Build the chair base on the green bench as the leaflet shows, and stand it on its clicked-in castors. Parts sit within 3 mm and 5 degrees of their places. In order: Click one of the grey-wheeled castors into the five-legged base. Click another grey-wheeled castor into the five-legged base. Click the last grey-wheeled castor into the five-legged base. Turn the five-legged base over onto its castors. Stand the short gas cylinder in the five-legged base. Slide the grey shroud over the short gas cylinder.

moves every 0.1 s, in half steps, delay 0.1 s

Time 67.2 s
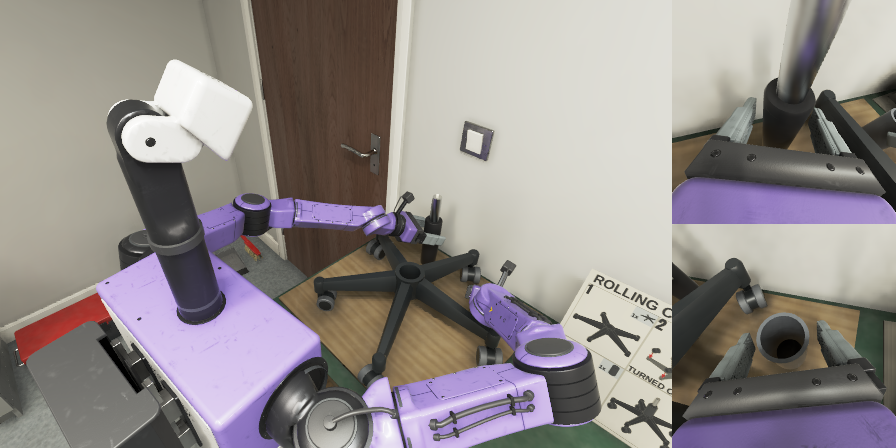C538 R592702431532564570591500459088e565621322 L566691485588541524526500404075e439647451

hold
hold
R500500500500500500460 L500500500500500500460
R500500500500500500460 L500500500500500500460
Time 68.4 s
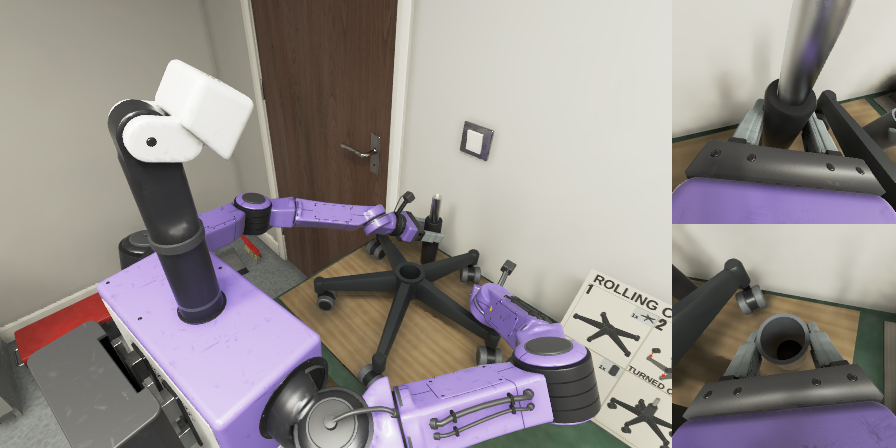C538 R592702431532565569591500459063e565621323 L566691485588541524526500404052e439646451

R500500497 L493366492
L487344484e462432529
L477340474e455430528
L463348456501498498500
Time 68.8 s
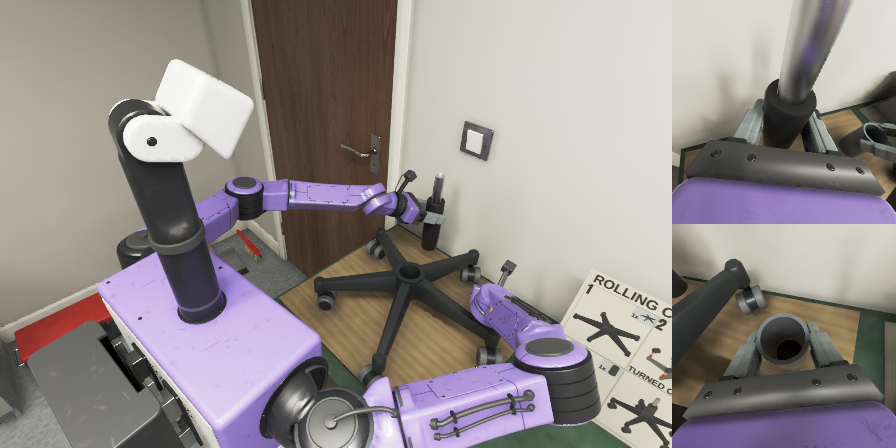C538 R593702431532564570591500459063e565621322 L565671484588541524527500404052e435637455

L450362440
L435382421501496498500
L426400406
L423422391500496497500
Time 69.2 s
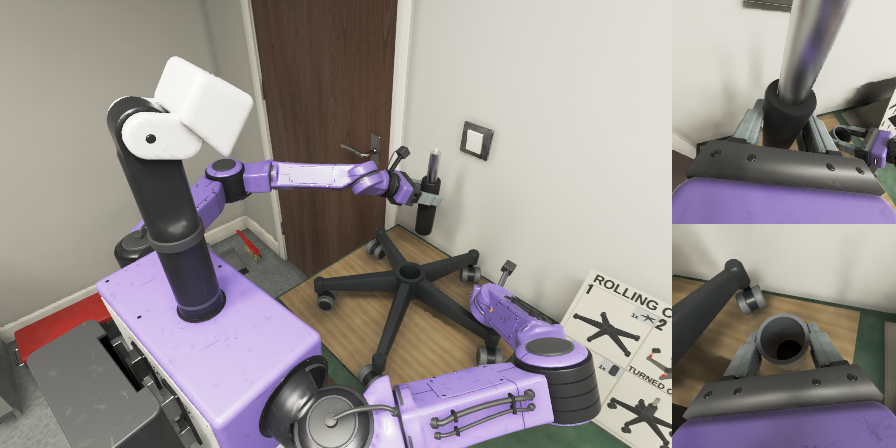C538 R593702431532564570591500459063e565621322 L556649474587541526528500404052e426627460

L427442379500496497500
L440470366
L457494361500496500500
L476522379
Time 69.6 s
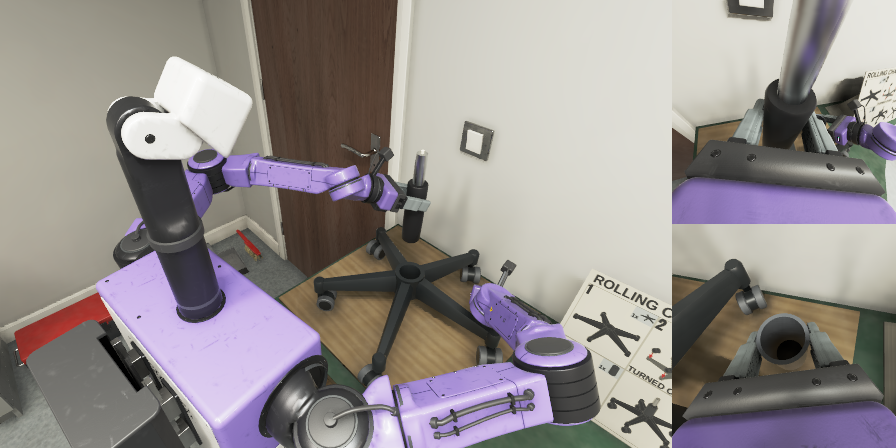C538 R592702431532564570591500459063e565621323 L544642454587541528530500405052e416622462

L492540404
L500546442
L500540467
L500524487
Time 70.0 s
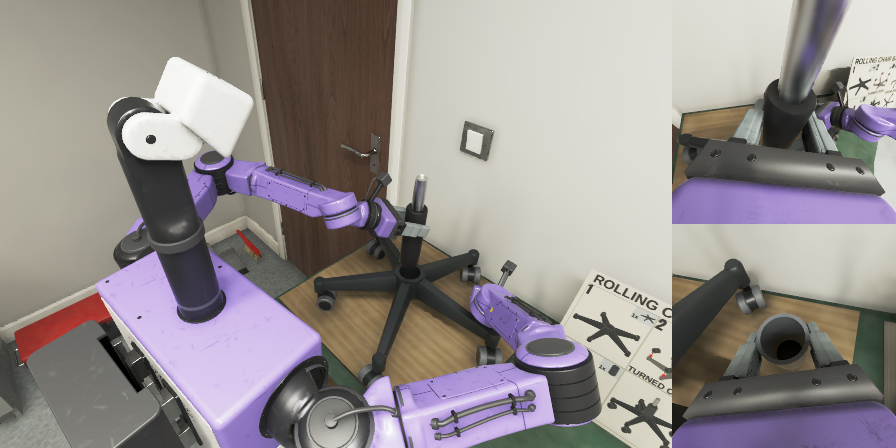C538 R593702431532564570591500459063e565621323 L543649439586541529532500405052e420622461

L498512493
hold
hold
hold
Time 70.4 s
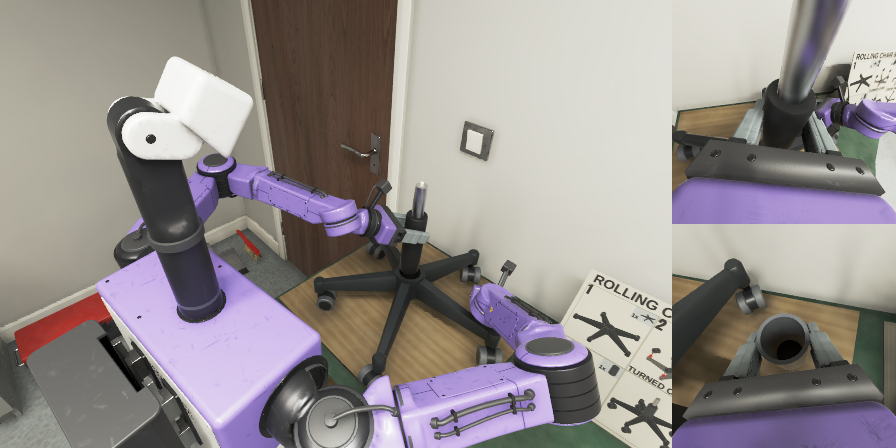C538 R593702431532564570591500459063e565621323 L543651438587541529531500405052e421624461

L498496499501500498500
hold
L498498499
L499504502501500496500
L499516502502498494500
